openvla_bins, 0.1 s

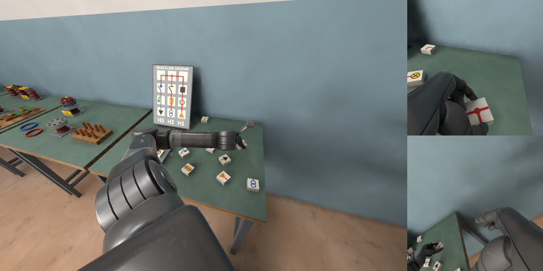R 418 55 185, -64 -3 77, 75 -28 60, 96, tips 15 -12 123, 21 106 124, 4 106 125, -13 107 122, -28 104 102. L 189 39 681, 62 49 61, 23 63 -74, 24, tips 15 -20 124, 15 -73 125, 7 -44 69, -10 -40 61, -21 -40 55. Base. Head 57 39. Camera 547, -3 -76 -64

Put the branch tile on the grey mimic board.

127 128 128 128 128 128 255 128 128 128 128 128 128 128 128 128 128 128 128 128 128 128 117 125 130 131 134 124 23 128 128 128 128 128 128 128 128 128 128 128 128 128 128 127 128 128 128 128 128
